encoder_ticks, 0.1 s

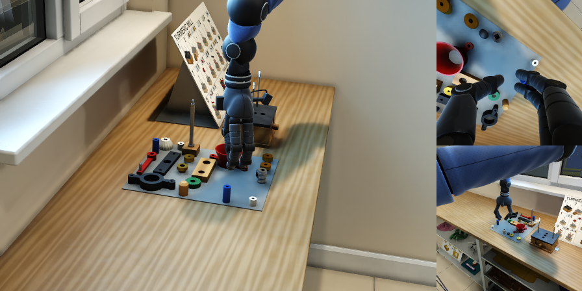R joints 101 16 -112 102 -65 9 50, 704 59 89, -5 8 -100, -58 81 10, 21, tips 0 -22 176, 15 22 178, -15 21 178. Torso joints 641. Base. Camera 261 1483 814, 29 -86 -42, -94 -35 6
3193,2232,774,3206,1306,2155,2615,21,0,-22,176,15,22,178,-15,21,178,641,0,0,2048

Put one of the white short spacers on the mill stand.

3200,2184,772,3246,1288,2123,2664,13,0,-19,176,15,19,177,-15,19,177,641,0,0,2048
